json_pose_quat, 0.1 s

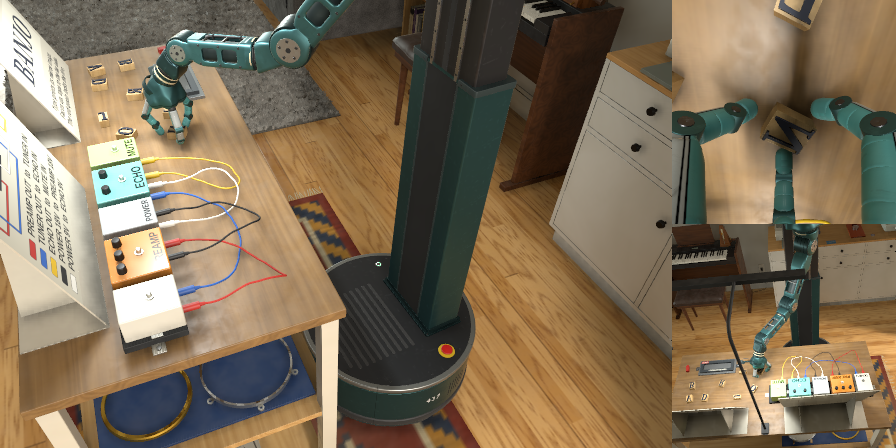R 451 -360 838, -6 -7 -100, -87 50 1, 58, tips 0 -36 152, 32 18 152, -33 19 152. Base. Camera 675 926 1668, -35 -65 -68, -89 46 1
{"arm": {"position": [0.451, -0.360, 0.838], "rotation": [0.041, 0.499, -0.865, 0.015], "gripper": 0.058, "thumb": [0.000, -0.036, 0.152], "index": [0.032, 0.018, 0.152], "middle": [-0.033, 0.019, 0.152]}, "base": [0.000, 0.000, 0.000]}

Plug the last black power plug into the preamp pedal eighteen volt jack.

{"arm": {"gripper": 0.060, "thumb": [0.000, -0.038, 0.152], "index": [0.033, 0.019, 0.152], "middle": [-0.033, 0.020, 0.152]}}
